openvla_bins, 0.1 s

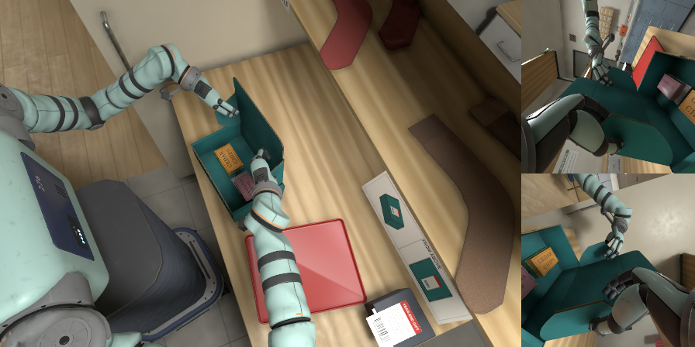R 19 -16 783, 31 -13 94, -38 -93 -1, 41, tips 11 8 104, 18 61 105, 4 62 105. L -85 -171 849, 58 26 77, -58 -52 62, 29, tips 12 -18 104, 18 -56 104, 4 -62 104. Base. Camera 912, 2 -40 -92

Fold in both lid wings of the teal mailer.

128 128 129 128 129 127 27 129 137 125 128 122 126 128 125 127 127 128 128 130 130 129 0 129 121 124 127 132 126 128 131 127 128 128 128
